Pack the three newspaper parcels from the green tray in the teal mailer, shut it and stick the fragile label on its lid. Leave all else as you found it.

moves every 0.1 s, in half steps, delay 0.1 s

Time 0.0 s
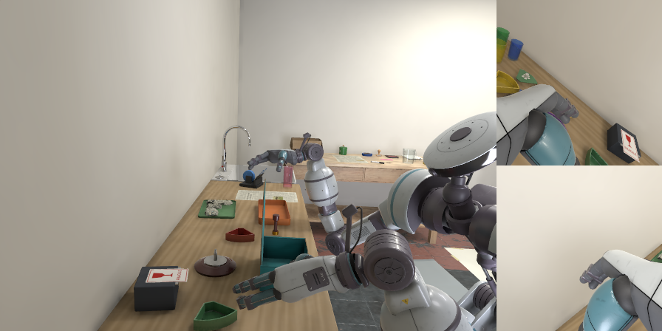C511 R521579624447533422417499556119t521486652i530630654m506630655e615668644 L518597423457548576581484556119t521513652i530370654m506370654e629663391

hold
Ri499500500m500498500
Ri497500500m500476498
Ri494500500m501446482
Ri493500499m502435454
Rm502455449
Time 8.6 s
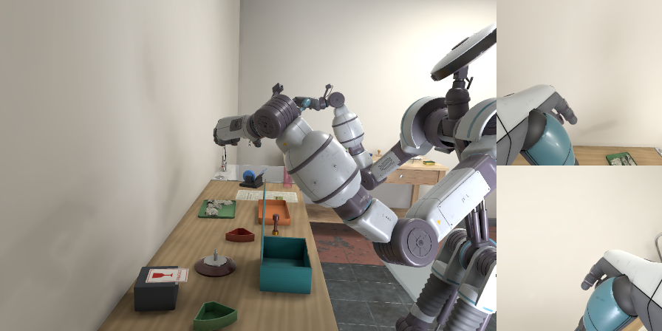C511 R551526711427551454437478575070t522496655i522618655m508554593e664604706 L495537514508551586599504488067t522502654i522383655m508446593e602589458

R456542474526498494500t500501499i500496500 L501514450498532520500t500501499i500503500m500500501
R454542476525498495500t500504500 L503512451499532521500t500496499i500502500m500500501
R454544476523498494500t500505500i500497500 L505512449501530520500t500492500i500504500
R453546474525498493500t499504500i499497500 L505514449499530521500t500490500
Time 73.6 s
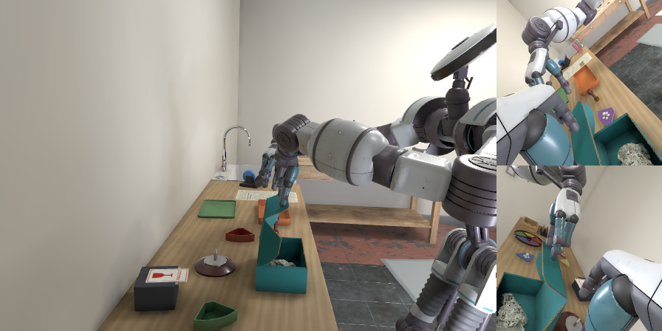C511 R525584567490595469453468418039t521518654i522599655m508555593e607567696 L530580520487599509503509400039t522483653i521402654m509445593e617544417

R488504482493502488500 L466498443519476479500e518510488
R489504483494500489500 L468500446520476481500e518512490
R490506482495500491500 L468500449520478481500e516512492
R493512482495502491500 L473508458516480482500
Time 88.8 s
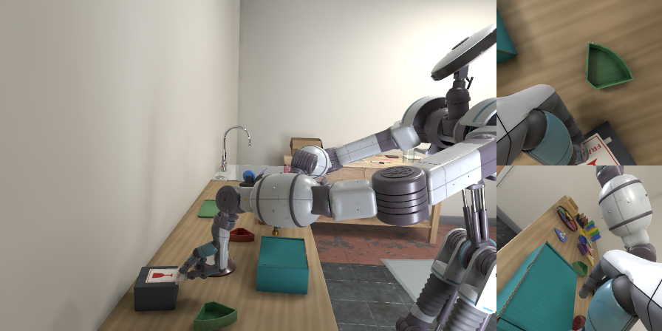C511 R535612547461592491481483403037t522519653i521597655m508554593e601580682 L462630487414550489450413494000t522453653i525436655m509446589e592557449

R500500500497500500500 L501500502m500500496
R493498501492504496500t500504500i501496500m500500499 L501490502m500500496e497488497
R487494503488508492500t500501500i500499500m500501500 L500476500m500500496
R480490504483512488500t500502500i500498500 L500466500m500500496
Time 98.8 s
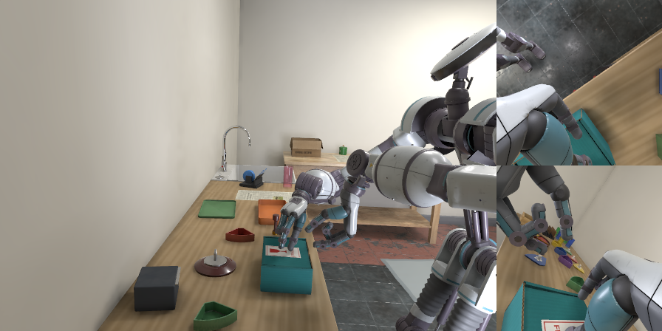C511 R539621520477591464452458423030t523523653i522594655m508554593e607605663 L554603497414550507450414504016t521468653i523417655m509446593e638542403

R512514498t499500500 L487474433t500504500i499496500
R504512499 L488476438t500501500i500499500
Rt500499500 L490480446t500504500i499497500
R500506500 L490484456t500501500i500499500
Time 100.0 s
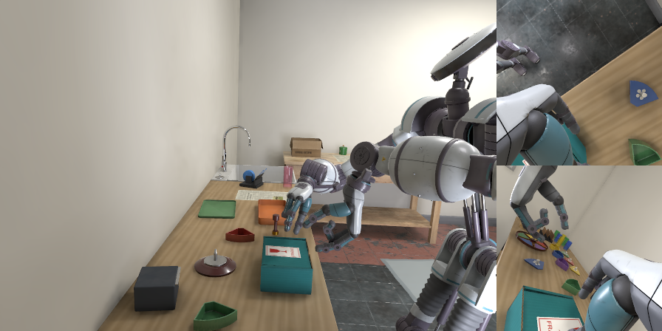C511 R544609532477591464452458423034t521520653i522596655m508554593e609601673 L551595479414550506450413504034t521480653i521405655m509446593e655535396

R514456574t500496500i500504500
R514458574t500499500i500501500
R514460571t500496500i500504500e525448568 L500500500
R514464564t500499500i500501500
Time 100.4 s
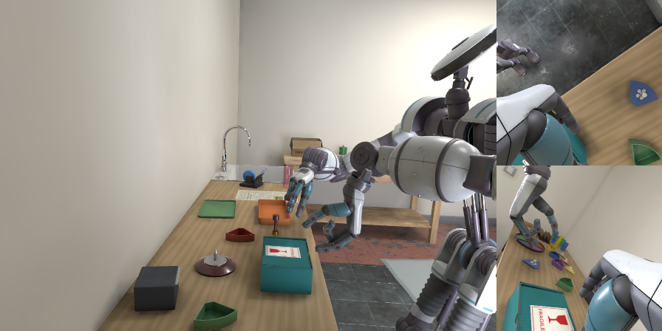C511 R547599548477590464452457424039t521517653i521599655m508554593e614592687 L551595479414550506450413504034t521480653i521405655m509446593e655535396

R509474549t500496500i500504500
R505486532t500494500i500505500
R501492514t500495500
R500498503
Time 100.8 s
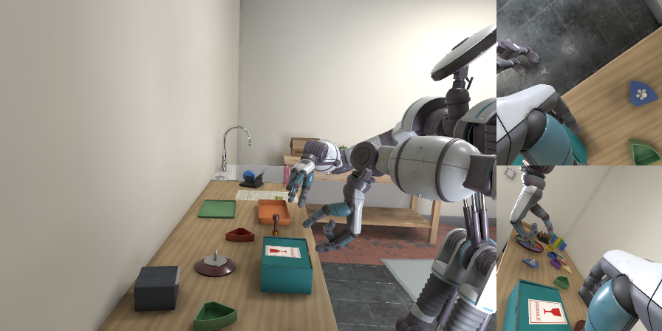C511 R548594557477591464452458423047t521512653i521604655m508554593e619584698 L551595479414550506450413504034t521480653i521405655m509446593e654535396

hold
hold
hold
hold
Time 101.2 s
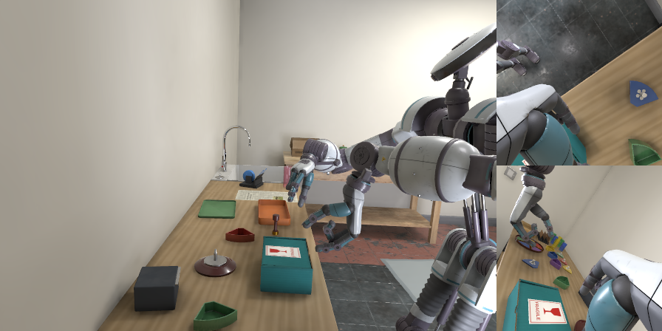C511 R548594557477591464452458423049t521511653i521605655m508554593e619584698 L551595479414550506450414504034t521480653i521405655m509446593e654535396

hold
hold
hold
hold
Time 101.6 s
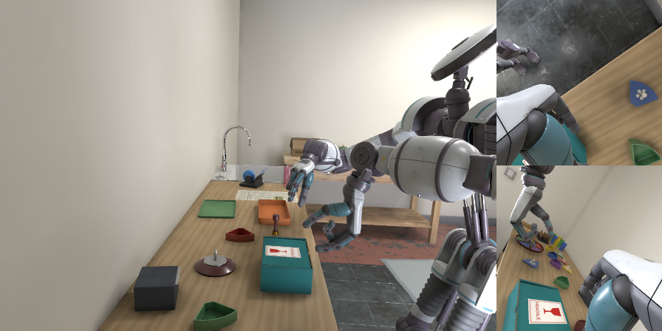C511 R548594557478591464452458423049t521511653i521605655m508554593e619584698 L551595479414550506450414504034t521480653i521405655m509446593e654535396

hold
hold
hold
hold
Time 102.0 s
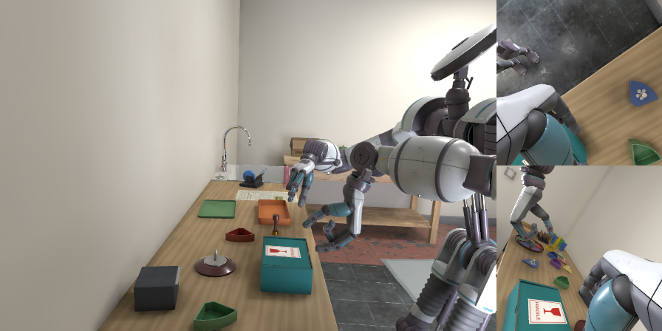C511 R548594557478591464452458423049t521511653i521605655m508554593e619584698 L551595479414550506450414504034t521480653i521405655m509446593e654535396

done
